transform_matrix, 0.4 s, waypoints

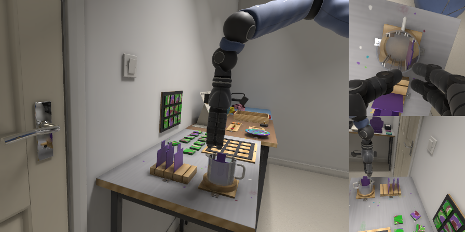R 604 -21 163, -2 3 -100, -56 83 4, 14, tips 0 -19 177, 15 17 178, -15 17 178. Camera 213 521 359, 73 -66 -18, -66 -75 6
matrix: -0.832 -0.555 -0.016 0.604 -0.555 0.831 0.033 -0.021 -0.005 0.037 -0.999 0.163; gripper: 0.014; thumb: 0.000 -0.019 0.177; index: 0.015 0.017 0.178; middle: -0.015 0.017 0.178

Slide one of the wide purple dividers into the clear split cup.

matrix: -0.406 -0.914 -0.014 0.654 -0.914 0.405 0.016 -0.006 -0.009 0.019 -1.000 0.163; index: 0.015 0.018 0.178; middle: -0.015 0.018 0.178
